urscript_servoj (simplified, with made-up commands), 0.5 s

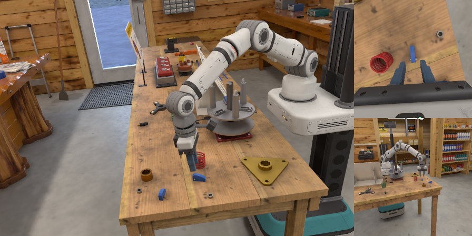R joints -33 57 61 6 66 49, 621 393 69, -11 4 -99, 32 95 0, 32. Torso joints 473. Base. Camera 710 1168 638, -6 -89 -45, -99 11 -9
servoj([-0.5802, 0.9946, 1.0617, 0.1035, 1.1596, 0.8602])
rq_move(180)
set_torso([0.473])
set_base([0.000, 0.000, 0.0000])

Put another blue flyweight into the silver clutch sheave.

servoj([-0.5908, 1.0234, 1.1049, 0.1169, 1.0893, 0.8442])
set_base([0.000, 0.000, -0.0003])
